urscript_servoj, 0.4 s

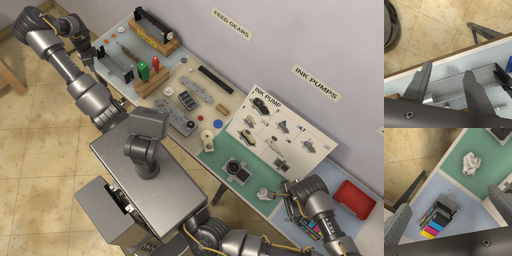R joints 126 55 -121 135 -75 14 -163, 389 -350 239, 0 1 -100, 52 85 1, 110. L joints 15 117 -65 104 -38 15 67, 193 703 139, 0 0 -100, 43 90 0, 45. Torso joints 808. Base. Camera -26 -244 1385, 28 28 -92, 76 -65 3
servoj([2.2038, 0.9631, -2.1154, 2.3479, -1.3097, 0.2418, -2.8408]) # right
rq_move(0) # right
servoj([0.2564, 2.0450, -1.1346, 1.8177, -0.6607, 0.2647, 1.1652]) # left
rq_move(150) # left
set_torso([0.808])
set_base([0.000, 0.000, 0.0000])

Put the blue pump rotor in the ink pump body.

servoj([2.2150, 1.0286, -2.1328, 2.3508, -1.3488, 0.2330, -2.8738]) # right
servoj([0.2487, 1.9666, -1.2846, 1.6581, -0.5385, 0.3008, 0.9545]) # left
set_base([0.000, 0.000, -0.0001])
